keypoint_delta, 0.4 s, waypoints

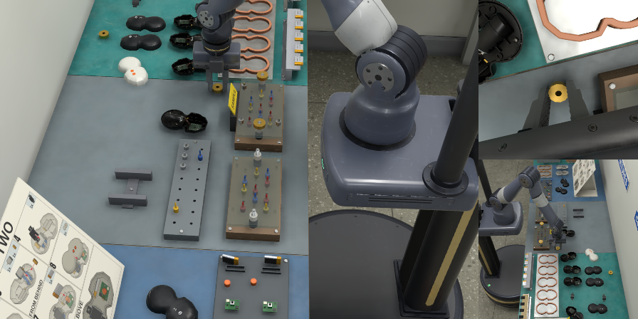R -50 1084 1235, -1 100 0, 100 1 -3, 25. Base. Camera 1902, 0 74 67, 100 0 0

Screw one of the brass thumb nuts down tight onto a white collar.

R504432489525500499475499503 B500500500
